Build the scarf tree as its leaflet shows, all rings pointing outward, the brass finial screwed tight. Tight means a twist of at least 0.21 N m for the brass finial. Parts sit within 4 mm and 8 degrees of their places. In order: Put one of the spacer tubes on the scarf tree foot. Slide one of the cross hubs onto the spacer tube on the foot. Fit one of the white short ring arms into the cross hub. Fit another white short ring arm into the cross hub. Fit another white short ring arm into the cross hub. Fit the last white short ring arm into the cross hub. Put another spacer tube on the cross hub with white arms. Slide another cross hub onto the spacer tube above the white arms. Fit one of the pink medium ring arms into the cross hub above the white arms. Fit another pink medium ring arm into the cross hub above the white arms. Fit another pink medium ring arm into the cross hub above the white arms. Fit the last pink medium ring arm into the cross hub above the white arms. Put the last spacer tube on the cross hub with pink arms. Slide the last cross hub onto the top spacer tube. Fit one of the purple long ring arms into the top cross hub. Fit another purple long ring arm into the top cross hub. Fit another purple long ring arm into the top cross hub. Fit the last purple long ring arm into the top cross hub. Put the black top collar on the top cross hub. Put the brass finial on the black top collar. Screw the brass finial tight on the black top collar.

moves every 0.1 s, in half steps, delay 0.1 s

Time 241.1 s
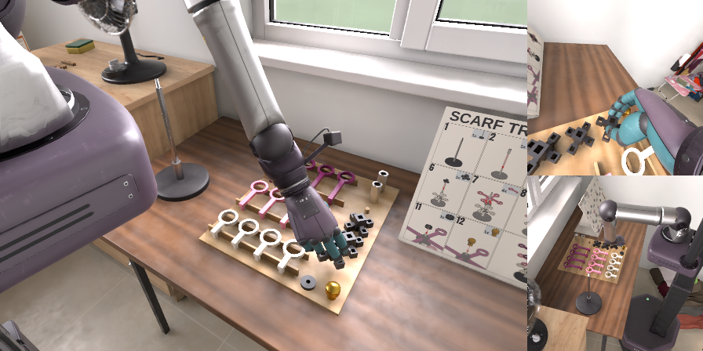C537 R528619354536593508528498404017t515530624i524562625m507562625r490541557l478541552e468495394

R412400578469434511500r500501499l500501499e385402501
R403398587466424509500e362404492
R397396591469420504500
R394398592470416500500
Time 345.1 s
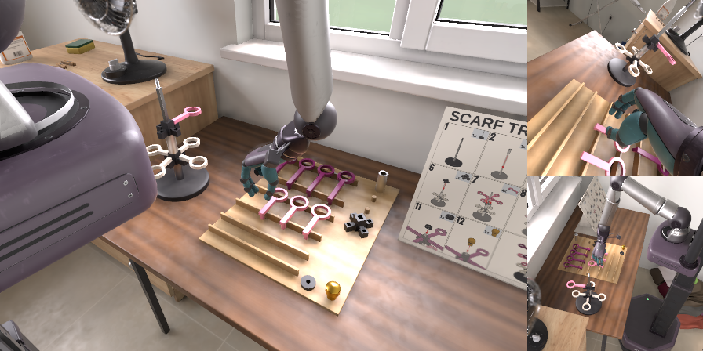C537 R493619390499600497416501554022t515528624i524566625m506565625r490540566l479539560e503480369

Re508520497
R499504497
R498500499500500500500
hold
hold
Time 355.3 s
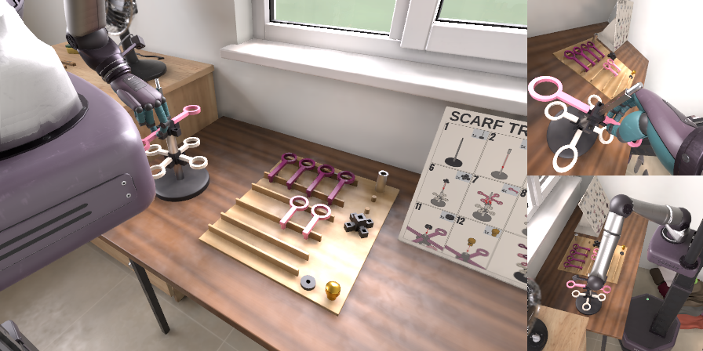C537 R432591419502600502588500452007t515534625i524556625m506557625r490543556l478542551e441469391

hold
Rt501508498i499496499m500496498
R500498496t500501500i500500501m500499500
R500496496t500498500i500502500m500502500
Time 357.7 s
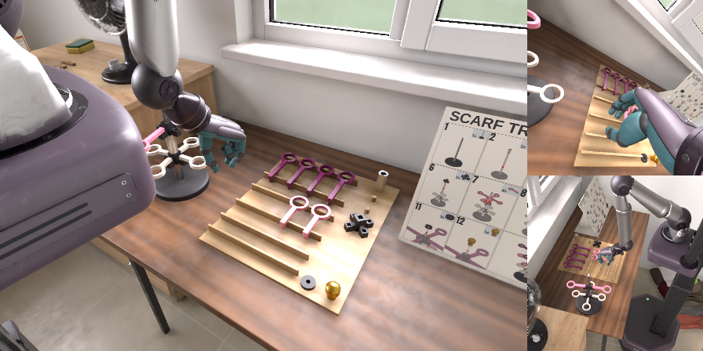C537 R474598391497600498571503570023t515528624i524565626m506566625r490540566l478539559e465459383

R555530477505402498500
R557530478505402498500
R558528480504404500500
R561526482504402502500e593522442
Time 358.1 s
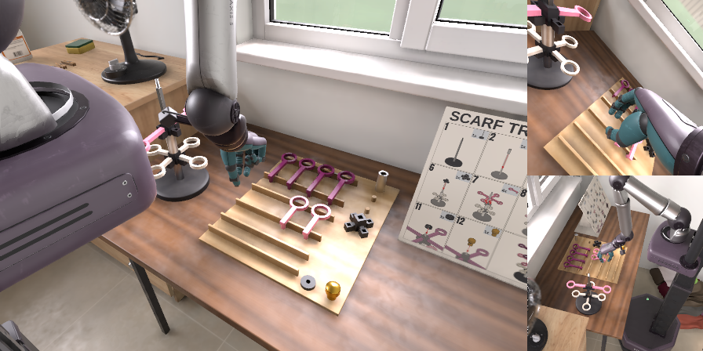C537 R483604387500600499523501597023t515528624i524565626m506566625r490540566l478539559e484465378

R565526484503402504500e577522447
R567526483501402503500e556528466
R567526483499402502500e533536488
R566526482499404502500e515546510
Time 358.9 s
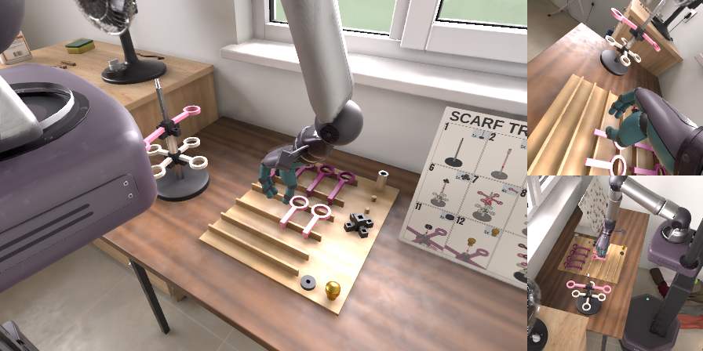C537 R504614382499600497424501565023t515528624i524565626m506566625r490540566l478539559e499478372

R512558495500478500500
R504538497
hold
hold
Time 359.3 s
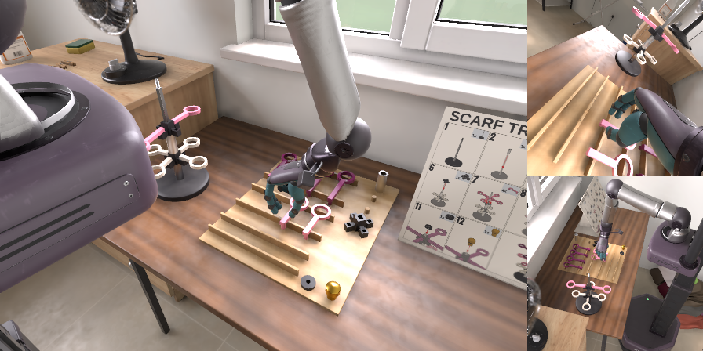C537 R506623381499600496416501554023t515528624i524565626m506566625r490540566l478539559e500489374

hold
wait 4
R503512499
R504524500
R504530500
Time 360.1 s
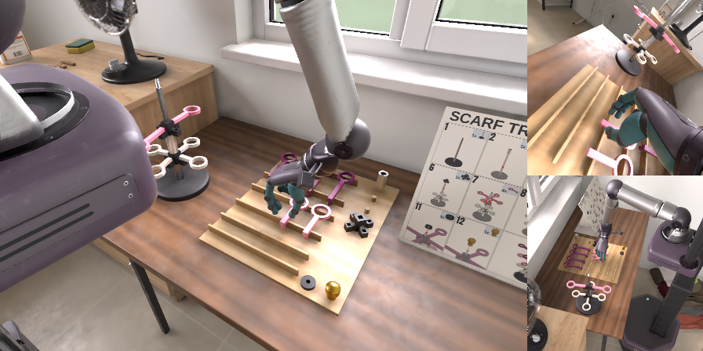C537 R506624381499600497416501554023t515528624i524565626m506566625r490540566l478539559e501490374

R503526499
R501516498500500500500
R499508497
hold
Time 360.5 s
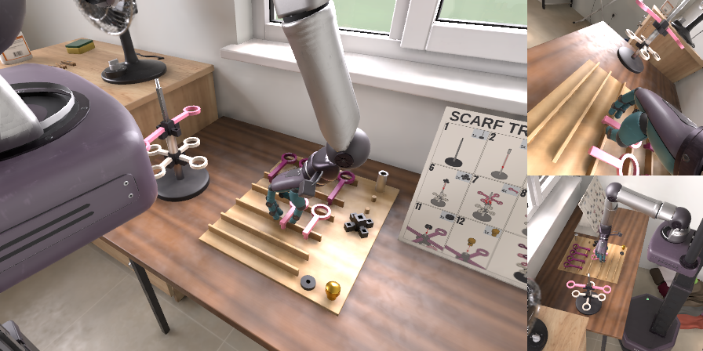C537 R507628381499600497416501554023t515528624i524565626m506566625r490540566l478539559e501495374

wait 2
Rt500504500i500494499m500496500
Ri500494499
Ri500495500m500495500
Rt500503500i500496500m500495500
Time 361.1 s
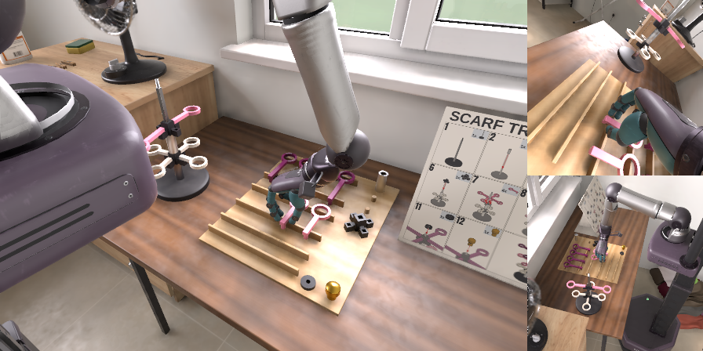C537 R507629381499600497416501554016t515530624i524561625m506563625r490540566l478539559e501495374

Rt500503500i500496500m500495500
Ri500495500m500495500
Rt500499500i499497500m500495500
Rt500502500i499499500m500499500
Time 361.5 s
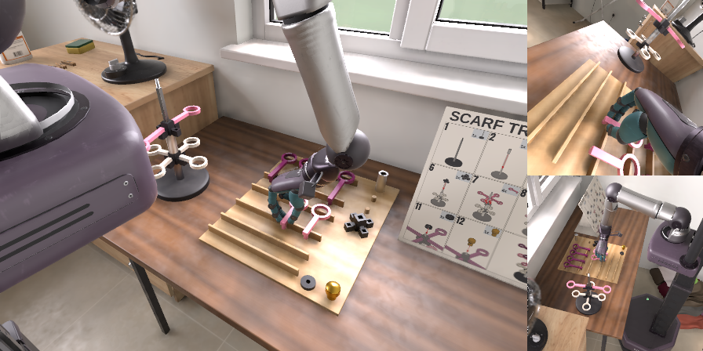C537 R507629381499600497416501554010t515532624i524557625m507558625r490540566l478539559e501495374

Rt501509498i499498499m499498499r500500498l501500499
Rt502515496i499496498m499497498r500500497l501501497
Rt502515495i499494497m499495497
Rt501514495i499492497m500493497r500500497
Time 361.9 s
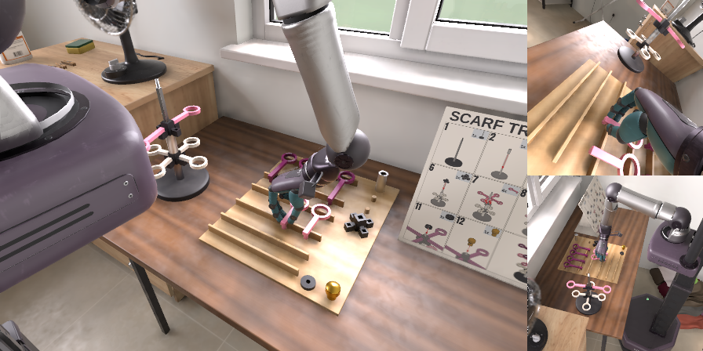C537 R507629381499600496416501554008t515534624i524557625m506557625r490540564l479539558e501495374

Rr500500497l500500498
Rt501513496l500500498
Rr500500497l500501498
Rt501514496r500500497l500501498
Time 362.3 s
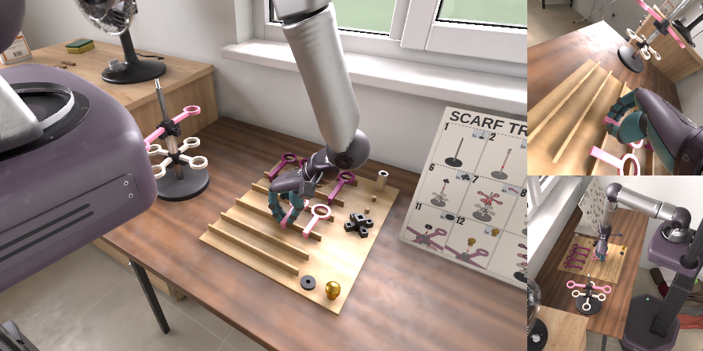C537 R507629381499600497416501554007t515534624i524556625m506557625r490540561l479540555e501495374

R498486499
R498466499r500501498l500501498
R489440499498490499500
R475422496498476499500
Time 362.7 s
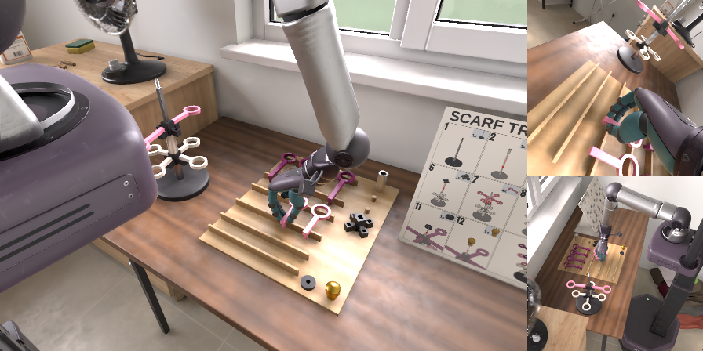C537 R507627382499600496416501554007t515534624i524556625m507557625r490540558l478541553e501493374

R452408498496454498500r499501499l500501499
R427400498493432496500
R404394502492416494500
R382392506493408492500i498493498r500501499e355394540
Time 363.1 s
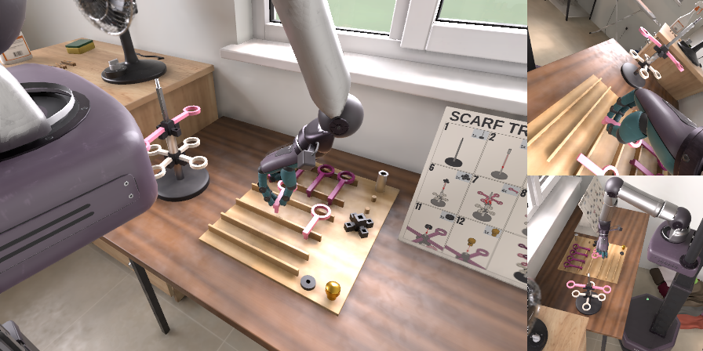C537 R500613381501600495406503535007t515534624i524556625m507557625r490542557l478542551e492480379

R368396511497408489500
R358404517501412489500
R352418525506420488500
R347430531510428489500
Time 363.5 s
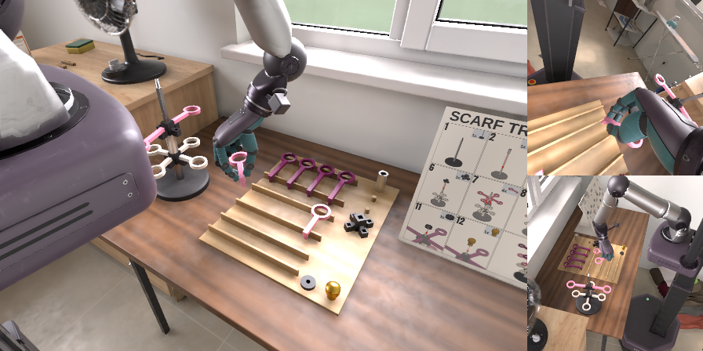C537 R480595383510599496402509483007t515534624i524556626m507557625r490542556l478542551e466462384

R344442536515438492500
R345452543517446493500
R347460551518452496500
R351464562516454499500
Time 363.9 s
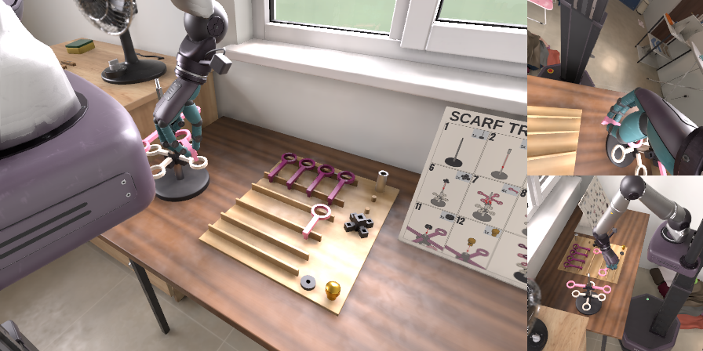C537 R454585390515598509416517448007t515534624i524556626m507557625r490542556l478542551e442449379

R359468580510454503500
R375474602501452507500e436522505
R405482622489452508500
R443490635478458509500e462596559
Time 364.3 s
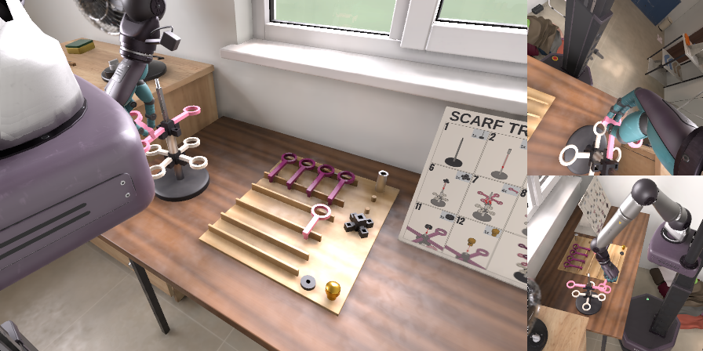C537 R430579404511598519434521428007t515534624i524556626m507557625r490542556l478542551e427446376

R480502634470464505500e459630571
R505520613471472503500e469646572
R517534581476478503500e480640560
R524542540486486502500e490606540
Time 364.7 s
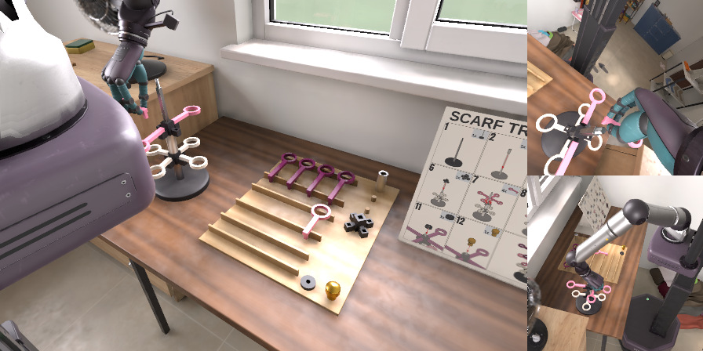C537 R423579426505600506451507413007t515534624i524556626m507557625r490542556l478542551e421465386

R526540511493494501500e496566521
R518526496
hold
hold
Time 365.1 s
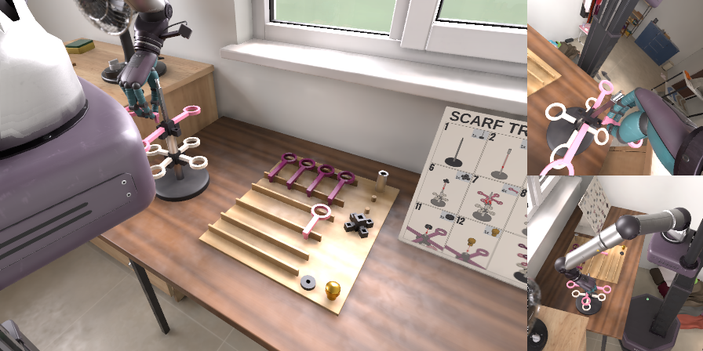C537 R426586431504600499456500410007t515534624i524556626m507557625r490542556l478542551e420479392

hold
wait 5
R502500496497496501500
R504500497495494502500
R505502498
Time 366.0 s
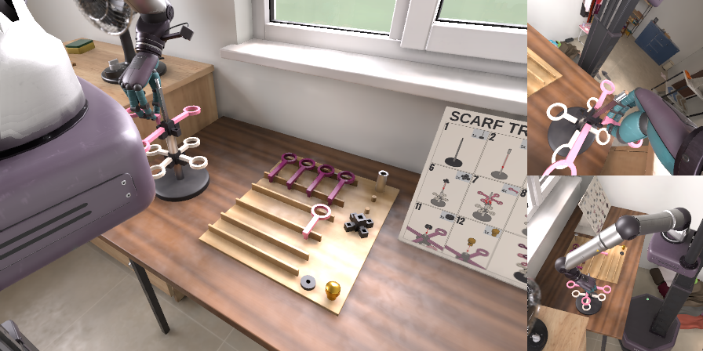C537 R427586431504600499457500410007t515534624i524556626m507557625r490542556l478542551e420479392

R504502497
R501502498
R499502497
R499508497
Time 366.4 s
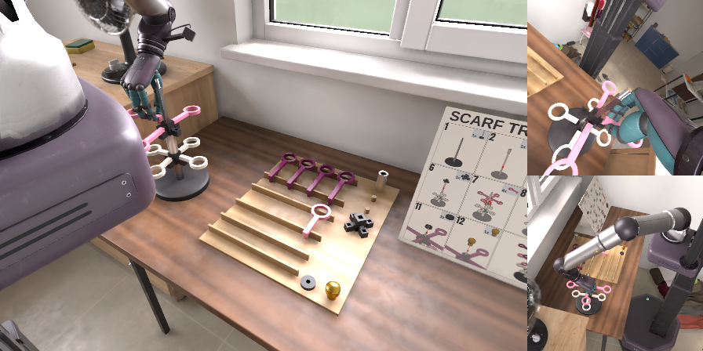C537 R427587431503600496459498409007t515534624i524556626m507557625r490542556l478542551e420481392

R499512497
R500516496
R501516498500502500500
R501516498
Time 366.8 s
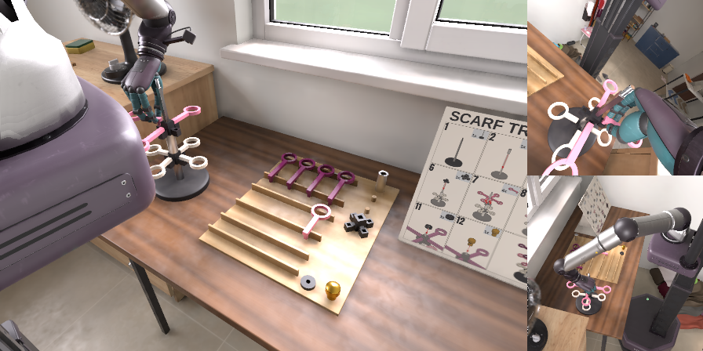C537 R427589431503600496459498409007t515534624i524556626m507557625r490542556l478542551e420482393

R501514498500502500500
hold
hold
hold
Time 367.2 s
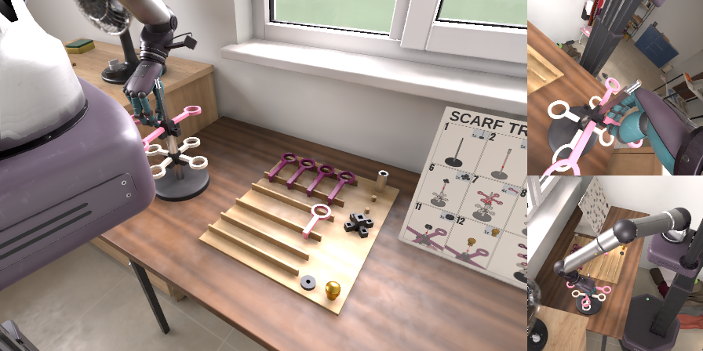C537 R427591431503600496458498409007t515534624i524556626m507557625r490542556l478542551e421485393

Rt501510497i499495498m499494497
R499498497t500503499i500498499m500498499
R499496497t500499500i500501500m500501500
Rt500497500i500503500m500503500
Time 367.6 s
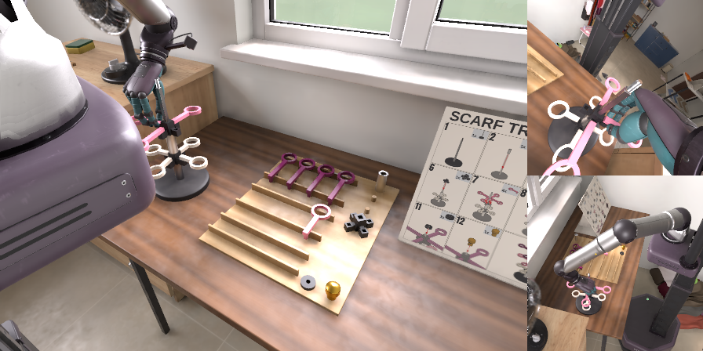C537 R427591431503600496458498409008t515533624i524556625m506557625r490542556l478542551e421485393

R501494498t500495500i500505500m500505500
R499492497t500493500i500509500m500508500r500500503l500498503
R496476498t500497500i500507500m500506500r500499504l500499503
R494456503500502500500r500500505l500499504
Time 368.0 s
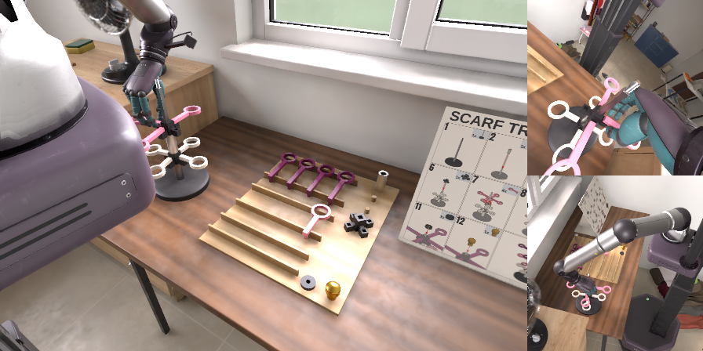C537 R427591431503600496458498409021t515528624i524563625m506564625r490542558l478541553e421484393

R493430521497510501500r500500504l501497504
R503412542494522503500r500500504l501498504
R531406566492540507500i500499500r500500502
R565410574490558511500r500500502
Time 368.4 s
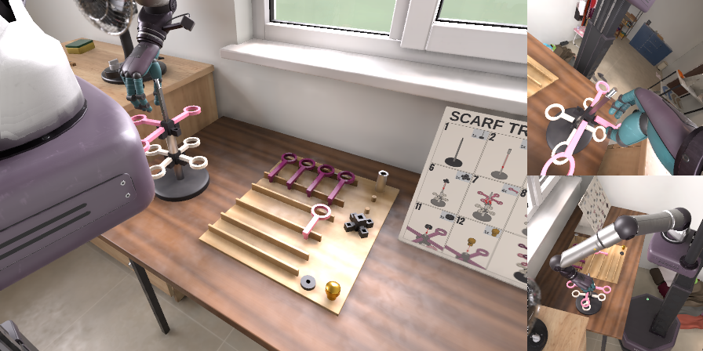C537 R427579436502600494451496413023t515528624i524566625m506566625r490542563l479539558e422480393

R604428547494572508500l500500502
R627446503497578505500
R632474445505570498500r500499501e569410475
R621496405509558491500e544396462
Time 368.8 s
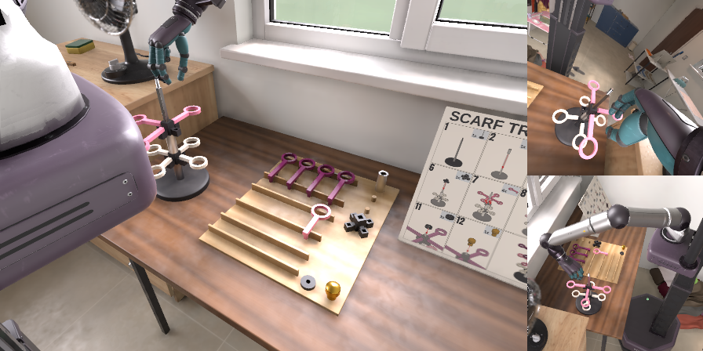C537 R443568443495599491421490439022t515528624i524565625m506566625r490542564l478539560e438479394

R605516376512544486500r500499501e521404459
R592528365511534483500r500499501e511420461
R586536360509528482500
R584540359507526481500
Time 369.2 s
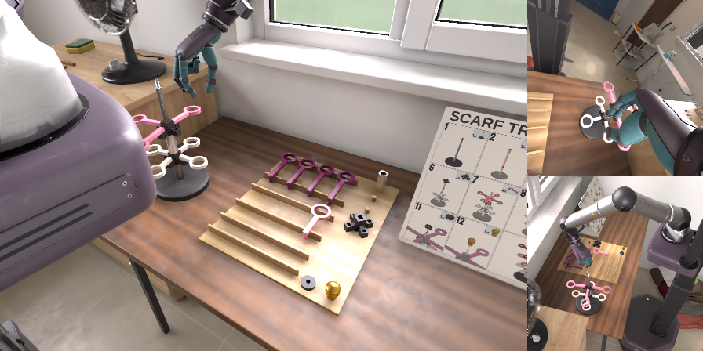C537 R461571423501600499408500462022t515528624i524565625m506566625r490540566l478539560e444462388

R584544359507526481500
R584548363505528482500
R589554368504532484500
R593558377502536488500
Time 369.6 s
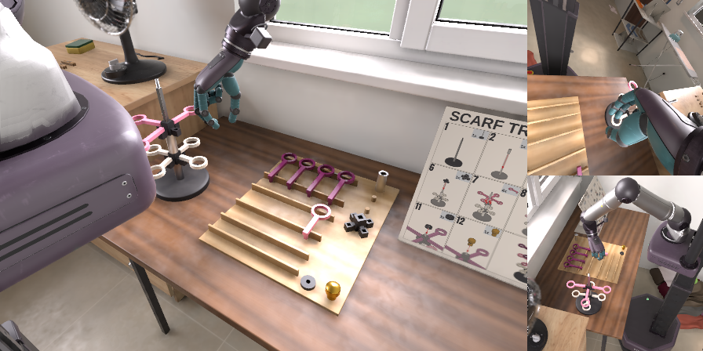C537 R476578400511599502403511477022t515528624i524565625m506566625r490540566l478539560e448455384

R599566387500542491500
R605576397499550497500
R610588417498558504500
R615598438499566511500
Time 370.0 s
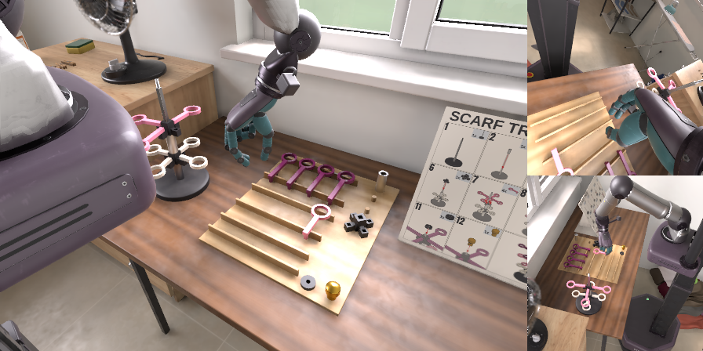C537 R493590382515599499401515503022t515528624i524565625m506566625r490540566l478539560e462460384

R616602459502570517500
R610604469503568520500
R588604478506556519500
R562602485504540513500
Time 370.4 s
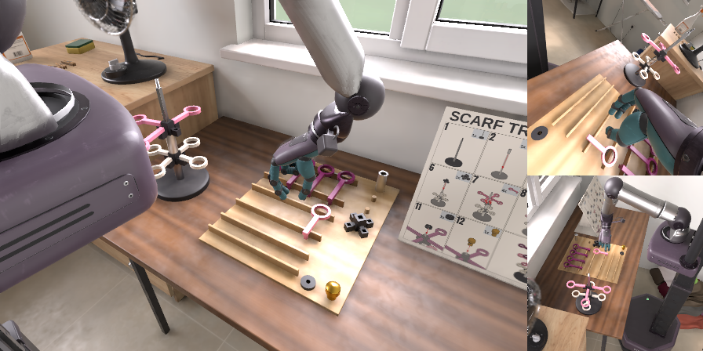C537 R512608375504600495409506541022t515528624i524565625m506566625r490540566l478539560e487478381

R533586492505524507500
R515566497504512502500
R505538498
R500518500
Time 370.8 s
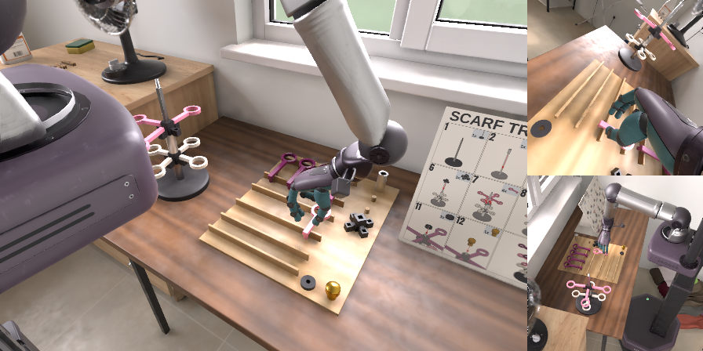C537 R518622373499600496416501554022t515528624i524565625m506566625r490540566l478539560e500494375

hold
R500500500500500500500
hold
hold
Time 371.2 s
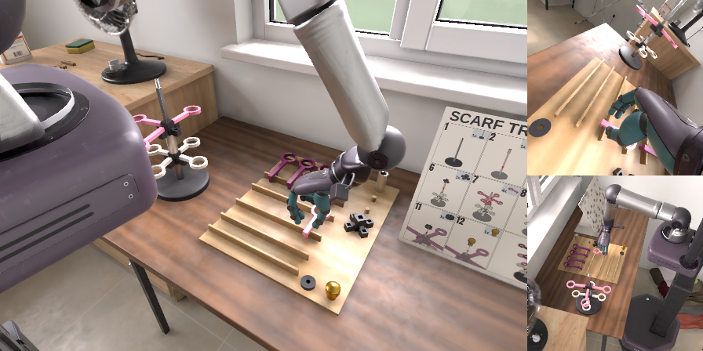C537 R518623373499600497416501554022t515528624i524565625m506566625r490540566l478539560e501497375

hold
R501510498
R504522500
R504530500
R503528499
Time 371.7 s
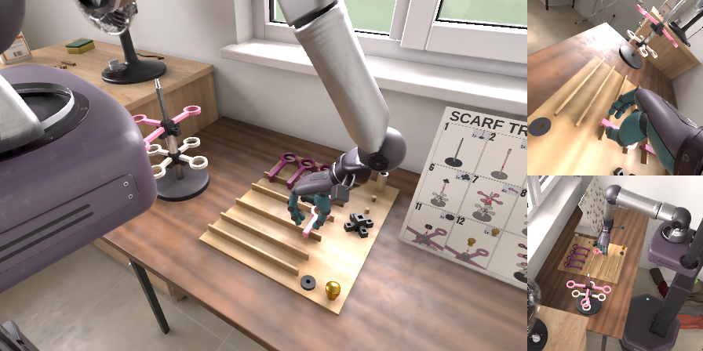C537 R518625373499600496416501554022t515528624i524565625m506566625r490540566l478539560e501498375

R498518499
hold
R498502499
hold
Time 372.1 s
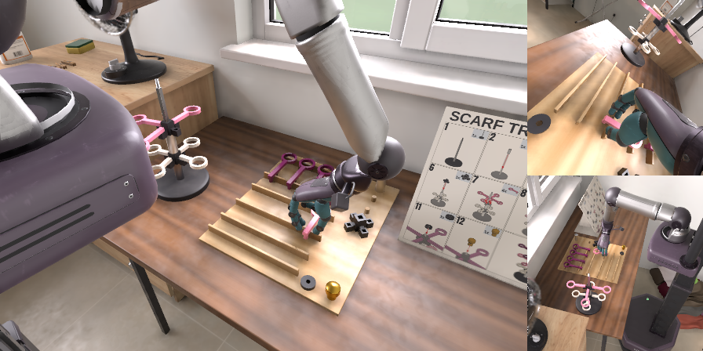C537 R519629374499600496416501554022t515528624i524565625m506565625r490540566l478539560e502502374

hold
hold
hold
R500500500
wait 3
Rt500505500i500495500m500495500
hold
Ri499494500
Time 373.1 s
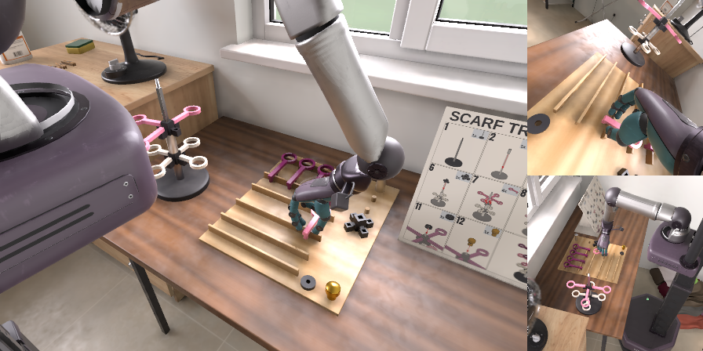C537 R519629374499600496416501554018t515530624i524563626m506563625r490540566l478539560e502502375

Rt500504500i499494500m500495500
Rt500505500i500494500m500495500
Ri500494500m500495500
Rt500502500i500498500m500499500
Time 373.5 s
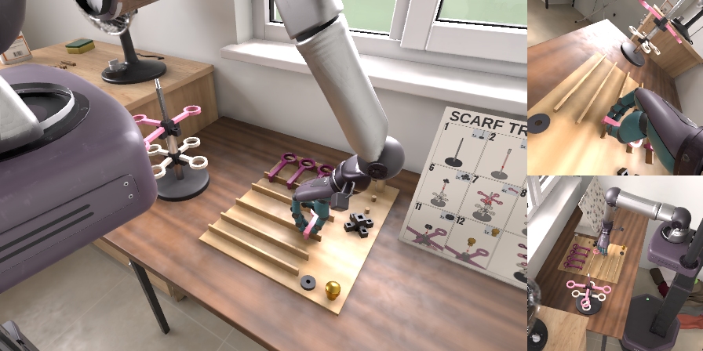C537 R519629374499600496416501554009t515533625i524557626m506558626r490540566l478539560e502502375

Rt501507498i499497499m500498499r500500499l501500499
Rt501513495i498494497m499496497r500500497l501500497
Rt502517494i498492496m499494496
Rt502515495r500500497
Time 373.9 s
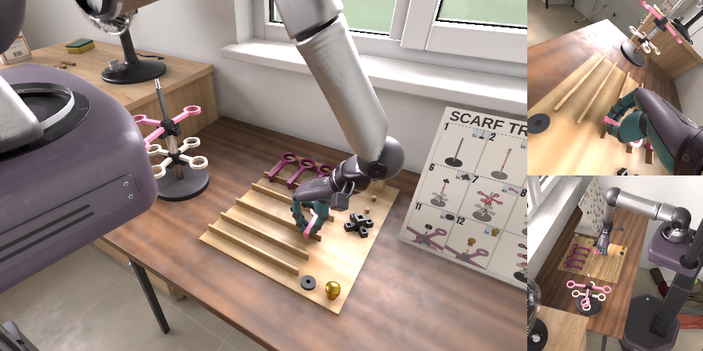C537 R519629374499600496416501554008t515534624i524556626m506557625r490540564l479539558e501502375

Rt502515495m500493497r500500497l501501497
hold
Rr500500497
Rr500500497l500500498
hold
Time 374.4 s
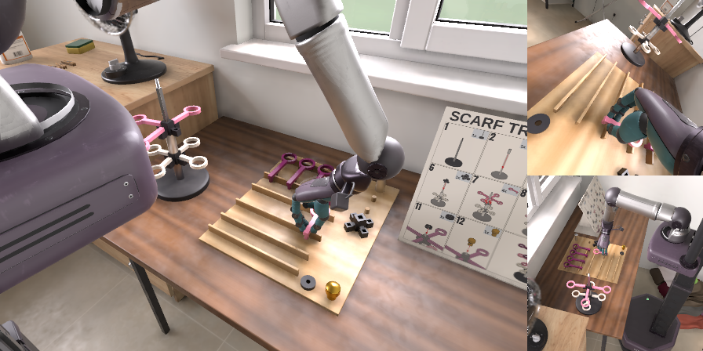C537 R519629374499600496416501554007t515534624i523556625m506557625r490540561l479540555e502502375

R499494497r500501497l500500498
R498476499
R494452499501504498500
R469434500504516497500r499501499l500501499
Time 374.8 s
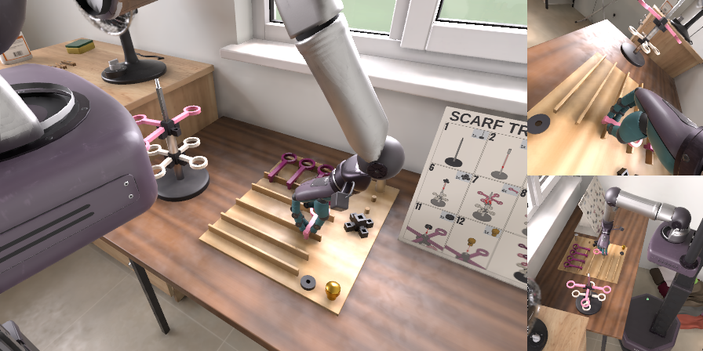C537 R519628374499600496416501554007t515534624i523556625m506557625r490541557l479540552e501501375

R438426502504534497500
R399426508506554497500
R371426514507570495500r500502499l500501499
R350422519507580495500
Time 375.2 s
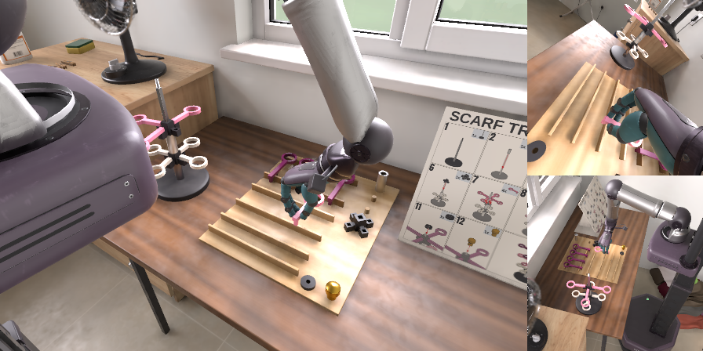C537 R511616375500600499426501567007t515534624i524556625m506557625r490541557l478541552e498486376

R346418524507584495500
R351412535505584496500e417398509
R360408549504580497500
R380404571503574499500
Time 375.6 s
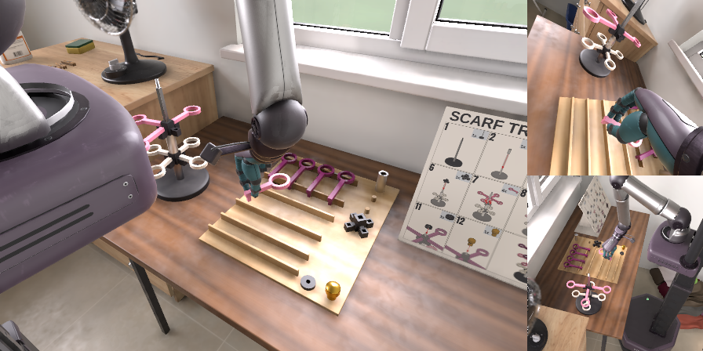C537 R486603380504600502465499594007t515534624i524556625m506557625r490543556l478542551e489467375

R398402589503568504500
R412410610503562506500
R414420622504560509500
R412442630502556510500
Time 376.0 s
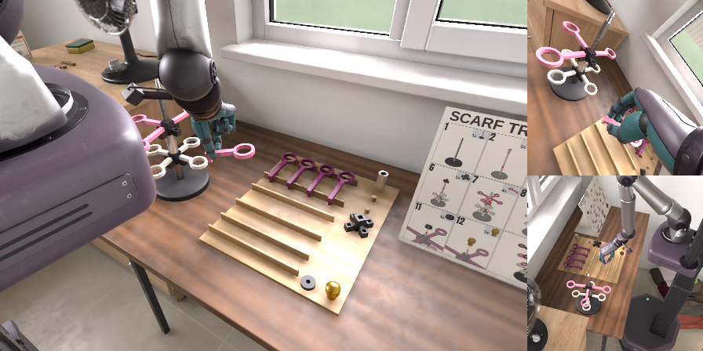C537 R467587394504600502505498600007t515534624i524556625m506557625r490543556l478542551e467449375

R410462631499554511500
R413492615497544510500
R421514592498532508500
R440532559499518506500
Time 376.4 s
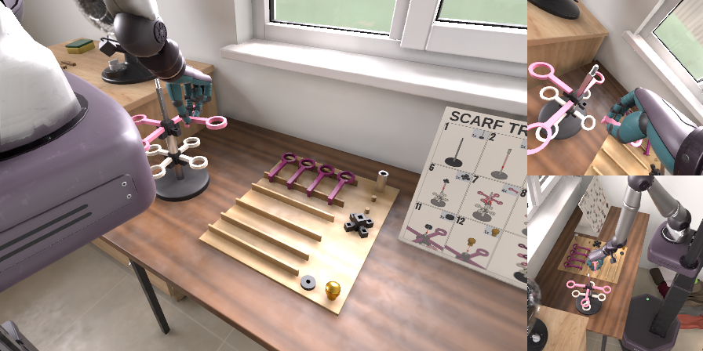C537 R452580416498600501535500593007t515534624i524556625m506557625r490543556l478542551e443442373

R460536533501510503500
R479526514
R492514503
hold
